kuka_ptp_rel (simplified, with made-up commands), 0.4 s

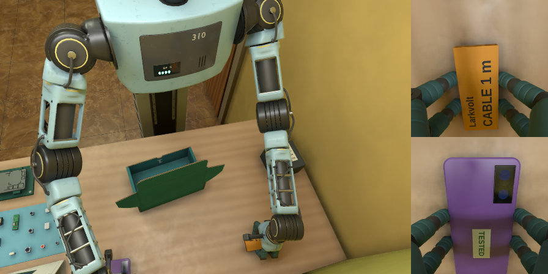R joints 29 29 -26 64 36 -84 -69, 515 -337 15, 0 0 -100, 24 97 0, 69, tips 19 -40 130, 19 45 131, -19 45 131, -19 -40 131. L joints 45 0 -33 39 24 -80 3, 563 129 17, 0 0 -100, -95 30 0, 40, tips 19 26 131, 19 -30 131, -19 -27 131, -19 29 131. Torso joints 756. Base. Camera 585 -189 915, -43 28 -86, 39 92 11

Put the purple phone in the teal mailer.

R: PTP_REL {A1 -2.80, A2 4.38, A3 2.60, A4 12.53, A5 2.44, A6 -8.00, A7 3.62}
R: GRIP(54.5)
L: PTP_REL {A1 -4.07, A2 6.59, A3 2.02, A4 17.61, A5 1.50, A6 -11.12, A7 1.24}
L: GRIP(25.5)
